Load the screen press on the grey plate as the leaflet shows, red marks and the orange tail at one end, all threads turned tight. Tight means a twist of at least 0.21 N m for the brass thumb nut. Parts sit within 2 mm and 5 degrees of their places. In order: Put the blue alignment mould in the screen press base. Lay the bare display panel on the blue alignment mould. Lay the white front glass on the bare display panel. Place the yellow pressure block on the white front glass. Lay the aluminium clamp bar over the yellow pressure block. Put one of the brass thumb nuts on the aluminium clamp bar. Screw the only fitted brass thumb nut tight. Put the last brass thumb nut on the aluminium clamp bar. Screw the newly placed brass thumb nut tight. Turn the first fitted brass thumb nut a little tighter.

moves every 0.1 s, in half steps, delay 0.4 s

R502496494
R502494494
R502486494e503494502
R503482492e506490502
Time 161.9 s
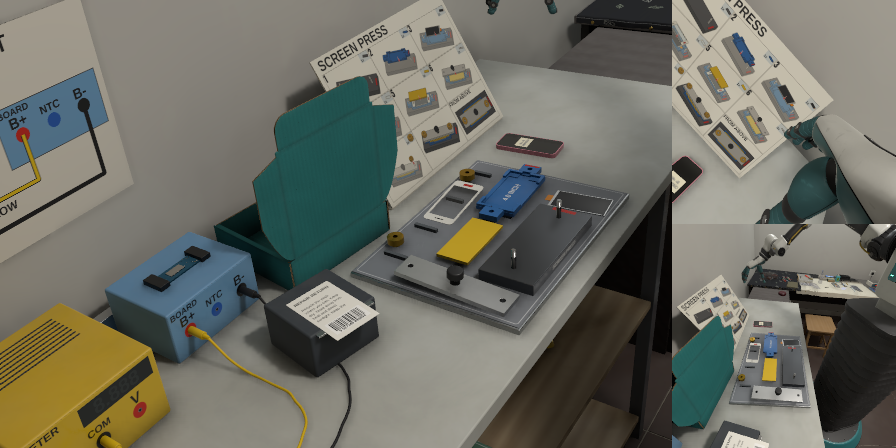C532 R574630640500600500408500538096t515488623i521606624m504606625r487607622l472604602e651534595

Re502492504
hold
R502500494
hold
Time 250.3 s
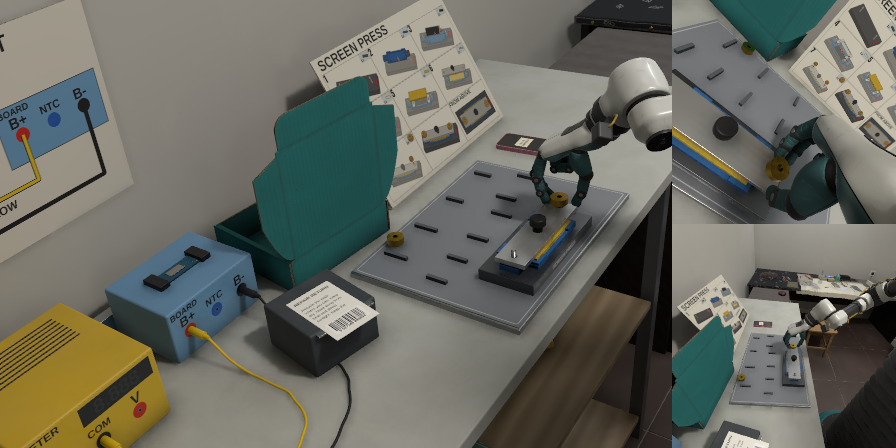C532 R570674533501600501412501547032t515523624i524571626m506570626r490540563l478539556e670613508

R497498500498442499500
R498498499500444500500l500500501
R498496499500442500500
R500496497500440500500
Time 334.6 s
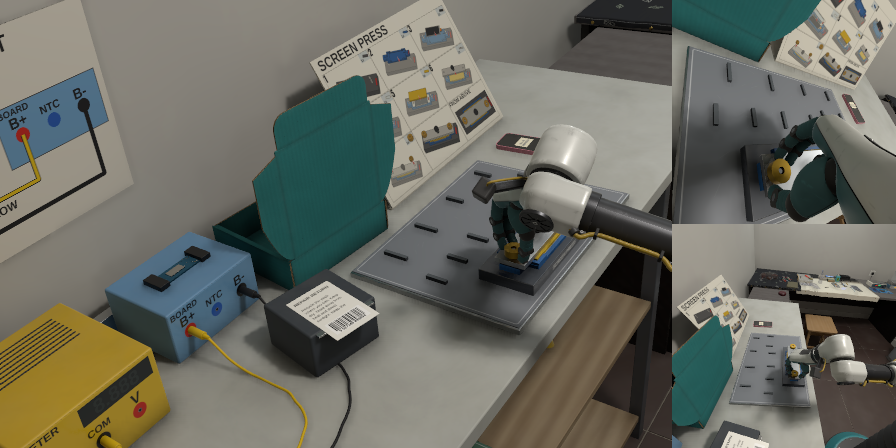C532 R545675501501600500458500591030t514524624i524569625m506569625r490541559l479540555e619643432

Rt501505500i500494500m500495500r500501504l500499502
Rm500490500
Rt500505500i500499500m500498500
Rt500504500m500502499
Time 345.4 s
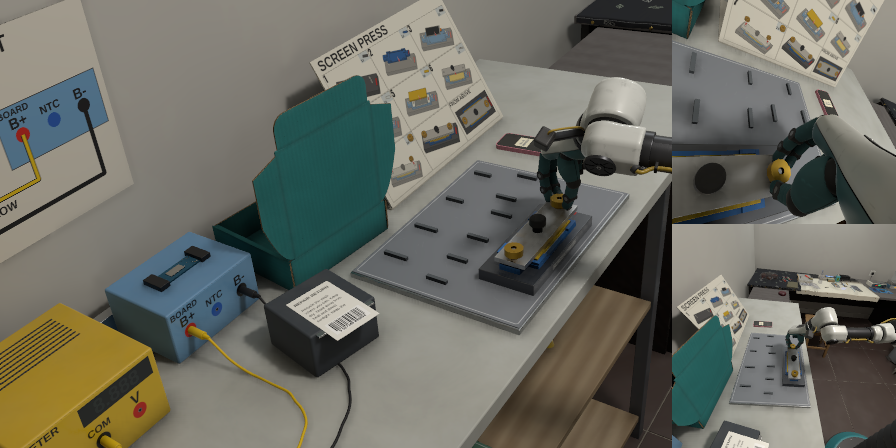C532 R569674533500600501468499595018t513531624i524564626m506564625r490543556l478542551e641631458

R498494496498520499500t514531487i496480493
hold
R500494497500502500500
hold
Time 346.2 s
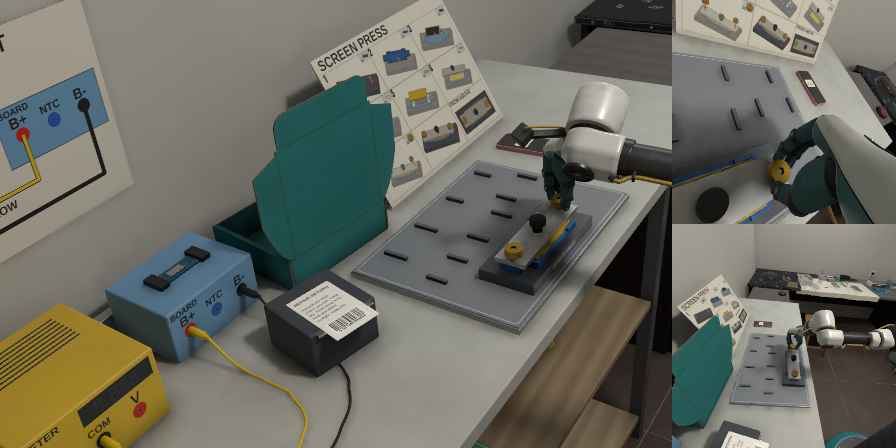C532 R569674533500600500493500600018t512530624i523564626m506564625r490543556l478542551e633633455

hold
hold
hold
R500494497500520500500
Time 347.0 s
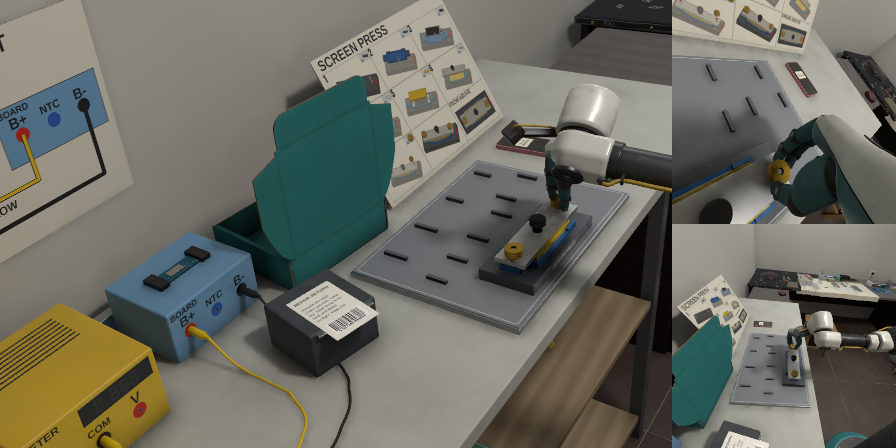C532 R569674533500600500505500600019t512530624i523564626m507564625r490543556l478542551e629634454

hold
hold
R497494498500514500500
R497494498500526500500
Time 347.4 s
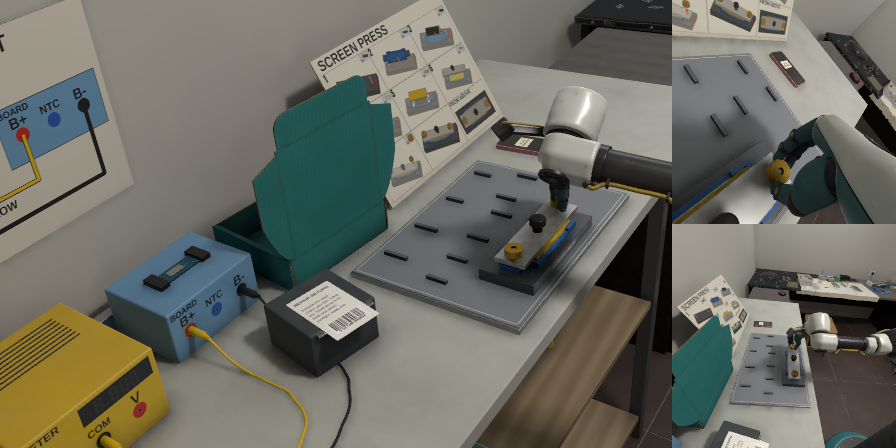C532 R569674533500600501522499598018t512530624i524564626m507564625r490543556l478542551e624634453

R495494496500524500500
hold
hold
Rt513524491i496485494m499488495
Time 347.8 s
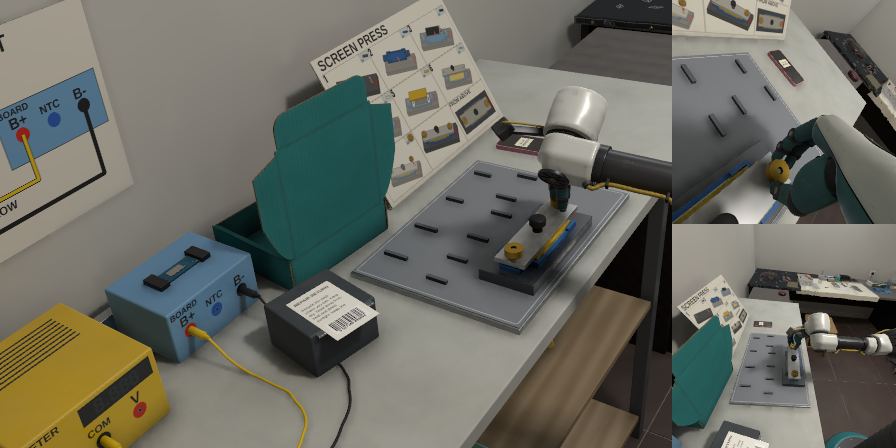C532 R570674533500600501524499597018t512530624i525563626m507564625r490543556l478542551e623634453

Rt506508498i498495498m500496498
Rt500499500i500501500m500501500
Rt501497500i500503500m500503500
Rt502495500i500505500m500504500
Rt504494500i499506499m500505499r500500503l500498504
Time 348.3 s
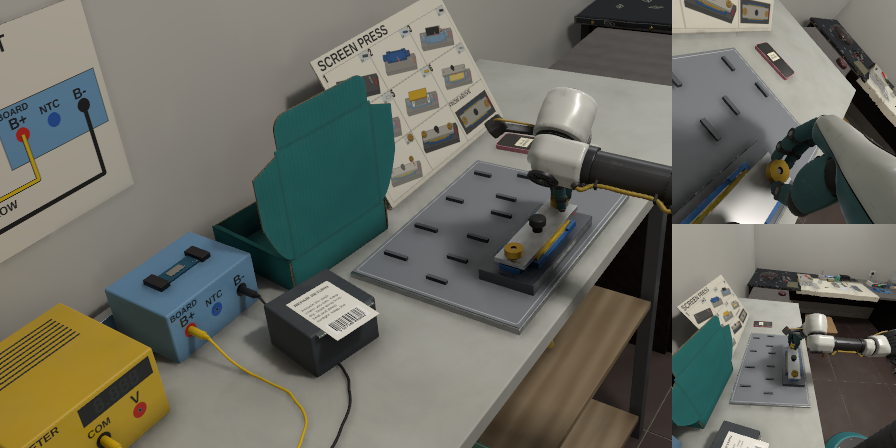C532 R569674533501600501534499594018t511530624i526563626m506564625r490543556l478542551e620634453

R501498498t504495501i498504500m500505500r500499504l500499503
Rt503498501m500501500r500498507l501498506
R501498498500494500500m500499500r500499504l501499504
R501498498500470500500i500499500r500501503l500500503
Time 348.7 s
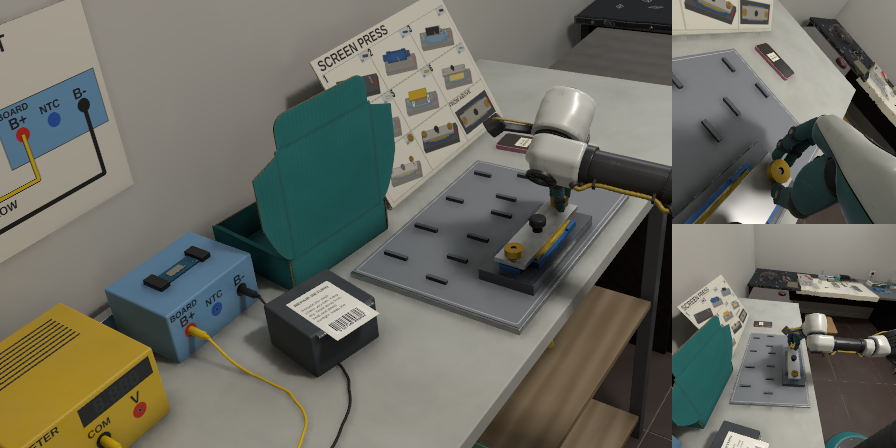C532 R569674532500600501534499594027t511526624i526567625m506569626r490543556l478542551e619634453

R502498497500442500500i500499500m500499500r500500502l500500502
R504496498500426500500r500500502
R502494497500426500500
R501494498500452500500r500500501l501500501
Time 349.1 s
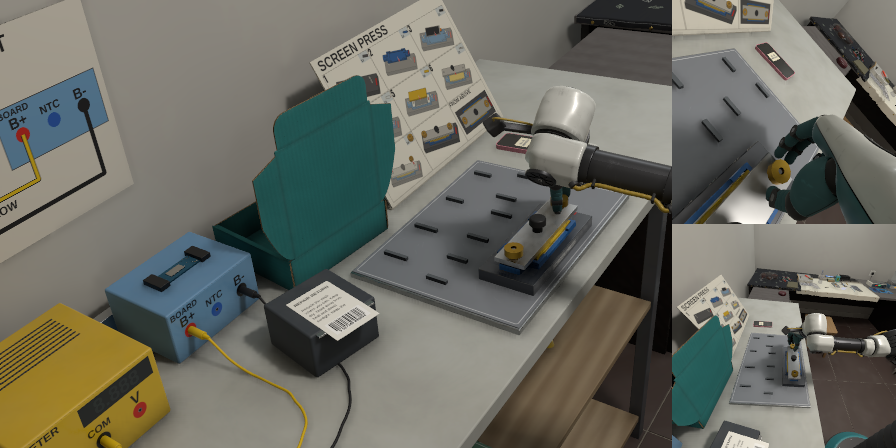C532 R569674532500600501533499594033t514523625i524571625m506571625r490541562l479539557e619634453

R500496497500478500500r500499501
hold
Rr500499501
hold
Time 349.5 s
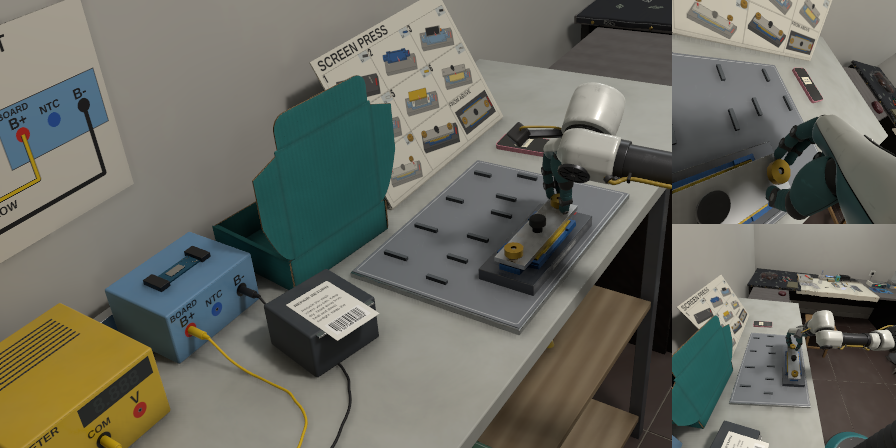C532 R569674532501600501486500599032t515523625i524570625m506570625r490541564l478539559e635632456

hold
Rt500506500i500494500m500494500
Ri500490500m500489500
Rt500506500i500494500m500495500
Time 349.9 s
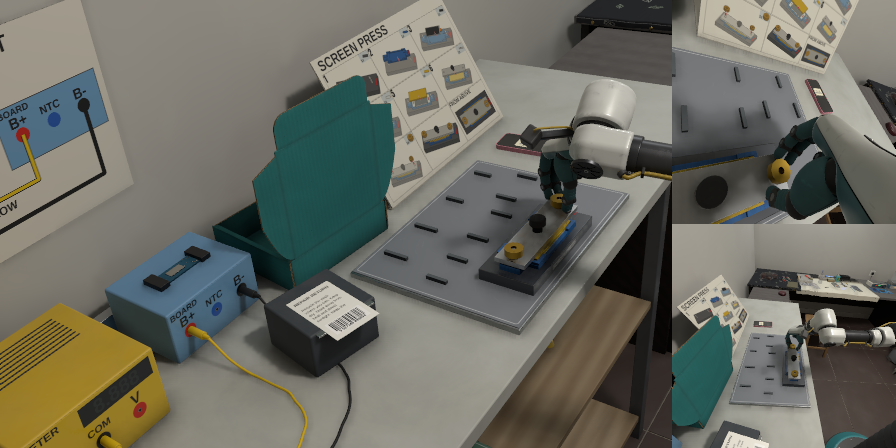C532 R569674532501600500481500598032t515523625i524570625m506570625r490540565l479539559e636632456

Rt500505499i499500499m500501499
Rt501508498i499495498m500495498
Rt502519494i498488497m499489496r500500498l500500498
Rt503529489i497481494m499482493r500500497
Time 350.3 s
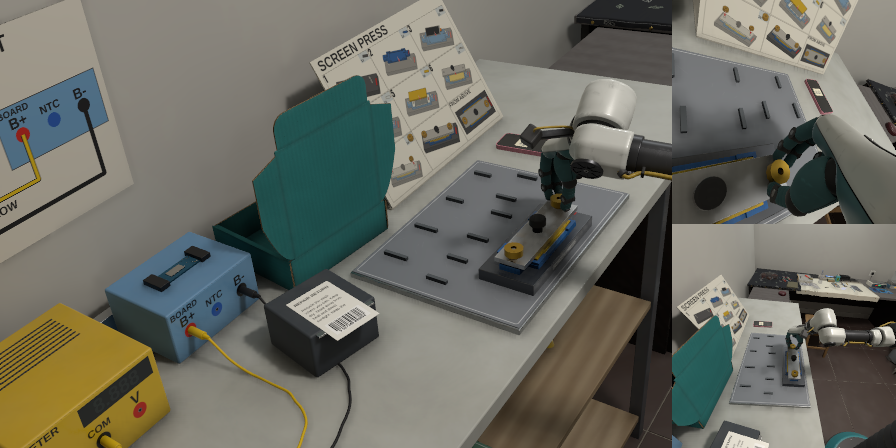C532 R569674533500600501481499598023t515528625i525566626m507565626r490540566l479539559e636632456

Rt504530487i497480493m499482492l501500497
R500498497500504500500t504531487r500500497
R500496497500528500500r500500497l501501498
R500496497500548500500i496482494l500500498
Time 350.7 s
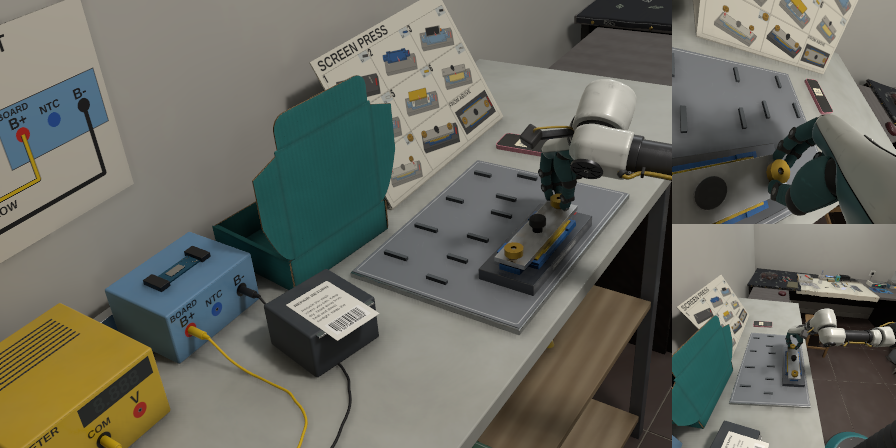C532 R569674533501600501481500598020t515530624i525565626m506565626r490540565l479539558e636632456

R500496497500540500500r500500497l500500498
R501496496500518500500
R502496497t510530487m499482492r500501497l500501498
hold
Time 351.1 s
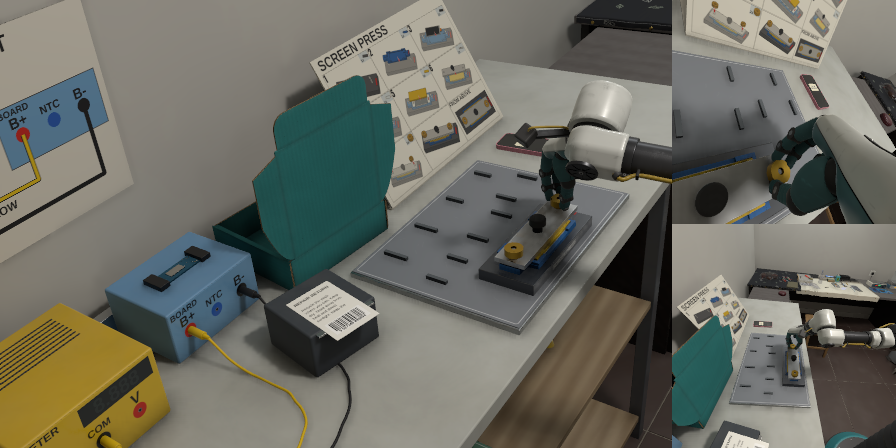C532 R569674532500600500493500600018t513531624i526563625m506564625r490540561l479540555e634633455

hold
R502496497500514500500t511530487r500501498l500501498
R502496497500526500500
R502496497500522500500
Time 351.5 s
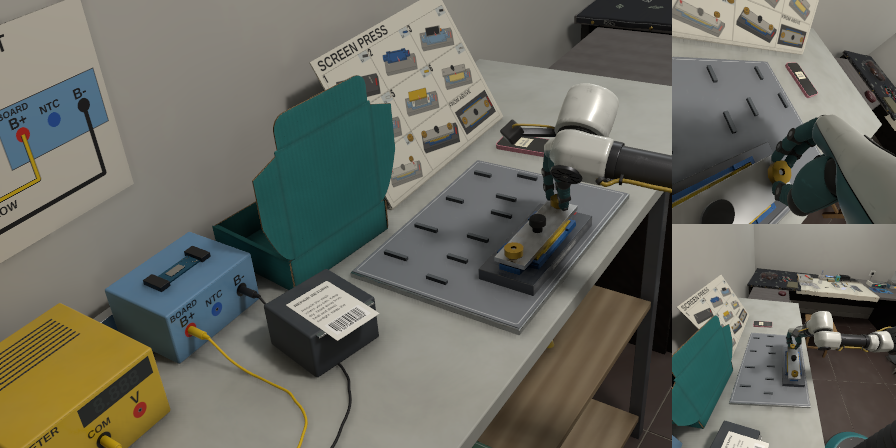C532 R569674533500600500505500600018t510531624i526563626m506565625r490541558l479540553e629634454

Rt513530487i495482493r499502499
hold
hold
R502496497498516499500
